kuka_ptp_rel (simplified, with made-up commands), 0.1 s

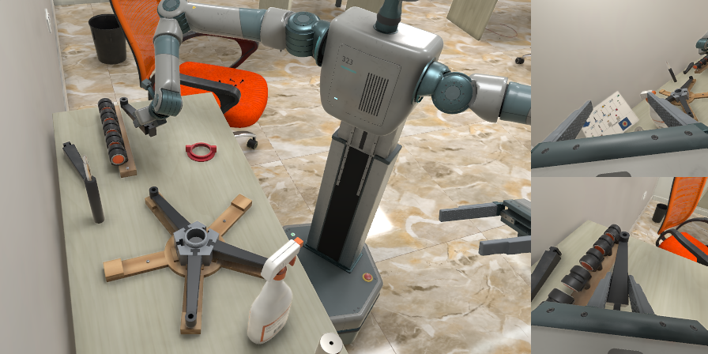R joints 75 78 -101 117 -128 108 149, 389 -639 105, -19 -68 -71, -96 27 0, 37. L joints 28 103 -34 115 17 30 -127, 562 404 466, 68 -73 -7, -69 -60 -41, 128. Torso joints 829. Base. Camera 1264 358 1092, -64 -35 -68, -56 82 9

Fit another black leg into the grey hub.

R: PTP_REL {A1 0.47, A2 -1.94, A3 0.03, A4 1.47, A5 -0.59, A6 0.70, A7 -0.41}
R: GRIP(26.9)
L: PTP_REL {A1 0.12, A2 0.03, A3 -0.17, A4 0.04, A5 0.10, A6 0.01, A7 -0.13}
